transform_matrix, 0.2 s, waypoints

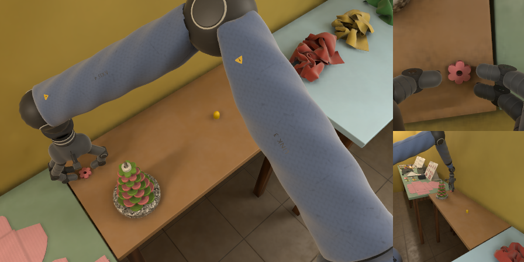R 788 -608 23, 0 1 -100, 83 55 0, 45, tips 0 -34 159, 15 33 160, -15 33 160. Base. Camera 378 -192 893, 8 -57 -82, -99 -13 0
matrix: -0.550 0.835 -0.004 0.788 0.835 0.550 0.007 -0.608 0.008 0.001 -1.000 0.023; gripper: 0.045; thumb: 0.000 -0.034 0.159; index: 0.015 0.033 0.160; middle: -0.015 0.033 0.160
base: 0.000 0.000 0.000

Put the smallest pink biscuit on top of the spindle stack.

matrix: -0.550 0.835 0.010 0.790 0.835 0.550 0.005 -0.608 -0.002 0.011 -1.000 0.012
